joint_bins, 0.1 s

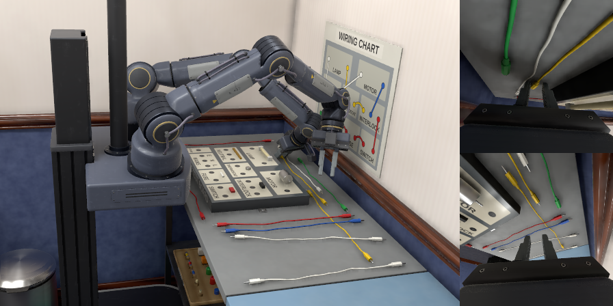R joints -10 63 0 62 -42 84 -36, 565 -201 120, -22 -44 -87, 90 -44 0, 24. L joints -13 83 -6 50 -50 84 -38, 577 196 16, -19 66 -73, -96 -28 0, 24. Torso joints 533. Base. Camera -129 -1534 750, 26 89 -37, 96 -26 6

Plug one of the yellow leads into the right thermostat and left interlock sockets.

128 128 128 128 128 128 128 55 128 128 128 128 128 128 128 56 128 128 128 128
